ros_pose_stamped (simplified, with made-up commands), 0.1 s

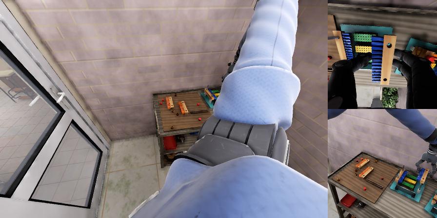R 310 -1161 178, 0 0 -100, -60 -80 0, 51, tips 0 -37 176, 15 36 178, -15 36 178. Base. Head -46 44. Camera 110 -71 735, 49 -51 -71, -72 -69 0
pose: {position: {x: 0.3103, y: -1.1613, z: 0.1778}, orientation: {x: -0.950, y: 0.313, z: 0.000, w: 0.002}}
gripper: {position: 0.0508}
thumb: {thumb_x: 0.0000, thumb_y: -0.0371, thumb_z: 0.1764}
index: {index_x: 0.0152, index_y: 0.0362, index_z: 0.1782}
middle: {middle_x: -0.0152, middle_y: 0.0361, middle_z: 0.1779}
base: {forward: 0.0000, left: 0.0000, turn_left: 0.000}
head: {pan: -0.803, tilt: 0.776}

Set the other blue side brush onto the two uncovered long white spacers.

pose: {position: {x: 0.3090, y: -1.1620, z: 0.1740}, orientation: {x: -0.951, y: 0.309, z: 0.001, w: 0.002}}
gripper: {position: 0.0358}
thumb: {thumb_x: 0.0000, thumb_y: -0.0235, thumb_z: 0.1729}
index: {index_x: 0.0152, index_y: 0.0246, index_z: 0.1761}
middle: {middle_x: -0.0152, middle_y: 0.0255, middle_z: 0.1760}
